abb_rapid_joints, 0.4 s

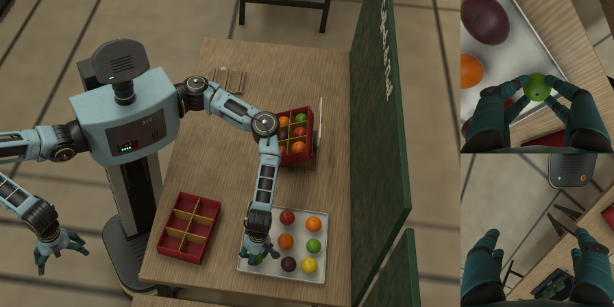R joints -3 119 11 117 -61 83 119, 387 -352 238, 0 0 -100, 0 100 0, 112, tips 19 -66 131, 19 66 131, -19 66 131, -19 -66 131. L joints 91 34 -107 73 -84 74 -36, 562 203 43, 0 0 -100, 26 -97 0, 22, tips 19 18 131, 19 -20 131, -19 -19 131, -19 20 131. Torso joints 699. Base. Camera 1198 -250 1581, -54 30 -79, 47 88 1
T_ROB_R: MoveAbsJ [-3.0,118.7,10.6,116.7,-61.3,83.1,118.6], vmax, fine, tool0;
T_ROB_R: g_MoveTo 111.7;
T_ROB_R: Set_thumb [18.6,-65.9,131.2];
T_ROB_R: Set_index [18.6,65.8,131.2];
T_ROB_R: Set_middle [-18.6,65.8,131.2];
T_ROB_R: Set_ring [-18.6,-65.7,131.2];
T_ROB_L: MoveAbsJ [91.0,33.7,-107.0,73.4,-84.5,74.4,-36.1], vmax, fine, tool0;
T_ROB_L: g_MoveTo 21.9;
T_ROB_L: Set_thumb [19.0,18.4,130.8];
T_ROB_L: Set_index [18.6,-19.7,131.0];
T_ROB_L: Set_middle [-18.6,-18.8,131.0];
T_ROB_L: Set_ring [-18.6,19.5,130.6];
Set_torso [699.2];
Set_base [0.0,0.0,0.0];

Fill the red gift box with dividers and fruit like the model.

T_ROB_R: MoveAbsJ [-2.9,118.6,10.6,116.8,-61.3,83.2,118.6], vmax, fine, tool0;
T_ROB_R: Set_index [18.6,65.7,131.2];
T_ROB_R: Set_middle [-18.6,65.7,131.2];
T_ROB_L: MoveAbsJ [92.6,34.4,-106.4,74.6,-83.9,76.1,-35.8], vmax, fine, tool0;
T_ROB_L: g_MoveTo 6.7;
T_ROB_L: Set_thumb [18.7,11.9,128.9];
T_ROB_L: Set_index [18.6,-10.0,128.1];
T_ROB_L: Set_middle [-18.6,-8.0,127.3];
T_ROB_L: Set_ring [-18.6,10.6,127.9];
Set_base [0.1,0.0,0.0];
